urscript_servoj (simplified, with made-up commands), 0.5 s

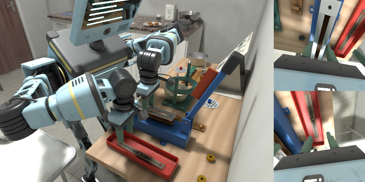R joints 135 39 -84 101 -78 102 -128, 513 -182 952, -1 0 -100, 21 -98 0, 48. L joints 151 9 -100 89 -63 85 -92, 479 -16 963, 1 0 -100, 20 -98 0, 43. Torso joints 302. Base. Camera 874 -506 1434, -58 62 -53, 74 68 -1
right: servoj([2.3585, 0.6753, -1.4634, 1.7542, -1.3691, 1.7737, -2.2423])
right: rq_move(145)
left: servoj([2.6319, 0.1638, -1.7514, 1.5617, -1.1081, 1.4851, -1.6002])
left: rq_move(155)
set_torso([0.302])
set_base([0.000, 0.000, 0.0000])

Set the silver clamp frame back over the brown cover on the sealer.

right: servoj([2.3584, 0.6750, -1.4634, 1.7543, -1.3693, 1.7735, -2.2414])
left: servoj([2.6241, 0.1643, -1.7572, 1.5696, -1.1165, 1.4746, -1.5865])
left: rq_move(163)
